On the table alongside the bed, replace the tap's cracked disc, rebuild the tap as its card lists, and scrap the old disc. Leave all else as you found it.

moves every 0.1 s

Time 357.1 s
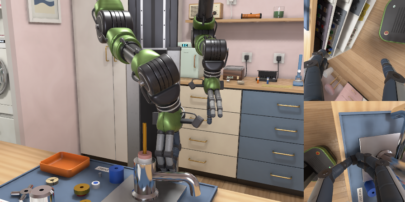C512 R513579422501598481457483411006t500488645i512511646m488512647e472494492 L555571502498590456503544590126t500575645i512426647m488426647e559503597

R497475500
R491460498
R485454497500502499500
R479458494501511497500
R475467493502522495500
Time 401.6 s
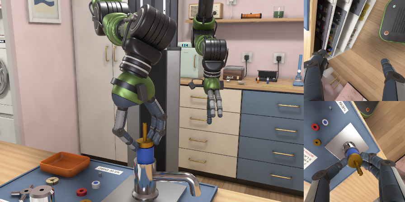C512 R497555402519598509589479541028t500477645i512522646m488522647e471488485 L555571502498590456503544590126t500575645i512426647m488426647e559503597

R499499504500574501500
R500499504500574500500
R500499504501573500500
R501499504501573500500
R501499503501574500500
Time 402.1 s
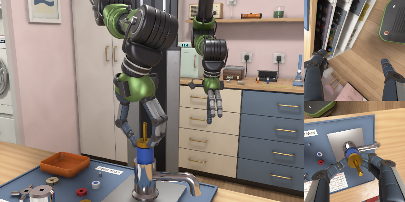C512 R497555402516598488580480444028t500477645i512522646m488522647e473480479 L555571502498590456503544590126t500575645i512426647m488426647e559503597

R501499503501574499500
R502499502500574499500
R502499502500574499500
R502499501500574499500
R502499501500574499500
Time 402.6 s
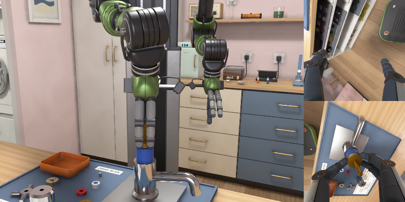C512 R497555403497598479490479403028t500477645i512521646m488522647e471479477 L555571502498590456503544590126t500575645i512426647m488426647e559503597

R502499500500574499500
R502499500500574499500
R501499499500574499500
R501499499499574499500
R500499499499574499500
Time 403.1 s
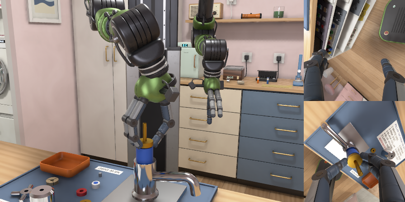C512 R498555402481598492410479461028t500477645i512521646m488522647e467485481 L555571502498590456503544590126t500575645i512426647m488426647e559503597

R500499499499573499500
R499499499499573499500
R499499499500573500500
R498499499500574500500
R498499499499570500500
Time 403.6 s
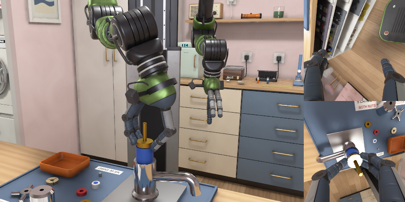C512 R498555401484598513421479558028t500477645i512521646m488522647e467491487 L555571502498590456503544590126t500575645i512426647m488426647e559503597

R499499499499550500500
R500499500499527500500
hold
R500499501
hold
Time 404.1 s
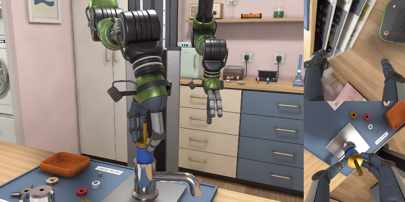C512 R497555401491598518454480587028t500477645i512522646m488522647e467493489 L555571502498590456503544590126t500575645i512426647m488426647e559503597

hold
R500499501500499500500t500507498i500495498m500494498
R500499501500494500500t500499500i500499500m500499500
R501499502500475500500t500498500i500501500m500501500
R501499503500453500500t500497500i500502500m500502500
R501499503500435500500t500497500i500503500m500504500
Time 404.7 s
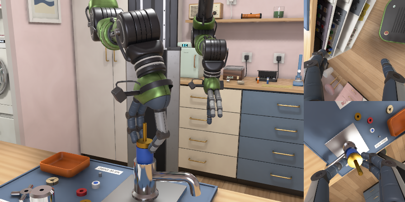C512 R498555402487598515436480574032t500475645i512524647m488524647e467492488 L555571502498590456503544590126t500575645i512426647m488426647e559503597

R501499503500428500500
R501499503500426499500
R501499504500426499500i500502500m500502500
R500499504500426499500
R499499504500426499500
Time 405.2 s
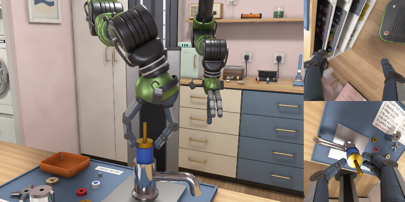C512 R498555402480598496404479482038t500473645i512527647m488528647e467488484 L555571502498590456503544590126t500575645i512426647m488426647e559503597

R498499503500426499500t500499501m500500499
R498499503500426500500
R498499503501426500500
R498499503501426500500
R497498502501426500500
